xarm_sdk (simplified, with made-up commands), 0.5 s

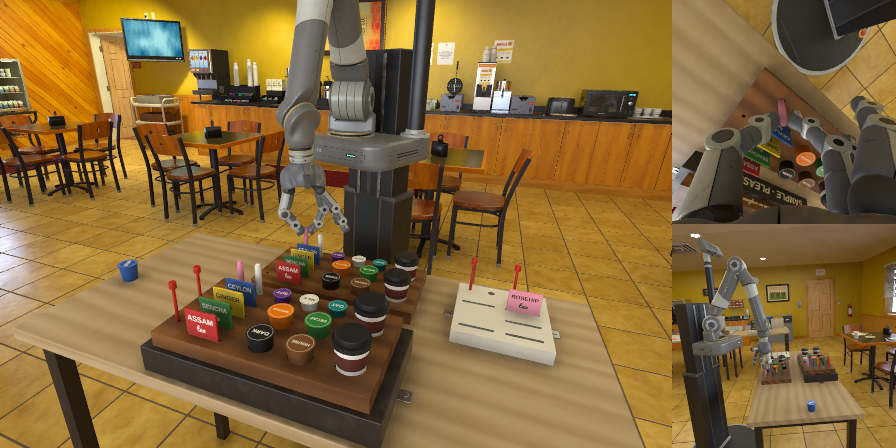R 350 97 107, -4 2 -100, -85 53 5, 7, tips 0 -17 175, 30 95 176, 0 13 178, -30 98 175. Base. Camera 1004 790 478, -70 -62 -36, -67 74 1
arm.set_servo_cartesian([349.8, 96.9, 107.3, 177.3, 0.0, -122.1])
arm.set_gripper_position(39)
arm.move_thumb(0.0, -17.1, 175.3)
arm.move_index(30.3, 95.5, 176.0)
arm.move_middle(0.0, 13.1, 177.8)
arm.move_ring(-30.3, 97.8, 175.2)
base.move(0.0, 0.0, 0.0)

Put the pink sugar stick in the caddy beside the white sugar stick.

arm.set_servo_cartesian([349.5, 96.9, 92.3, 177.3, 0.0, -122.1])
arm.set_gripper_position(86)
arm.move_thumb(0.0, -21.7, 175.8)
arm.move_index(30.3, 96.0, 175.8)
arm.move_middle(0.0, 18.2, 178.1)
arm.move_ring(-30.3, 99.9, 174.7)
base.move(-0.1, 0.0, 0.0)
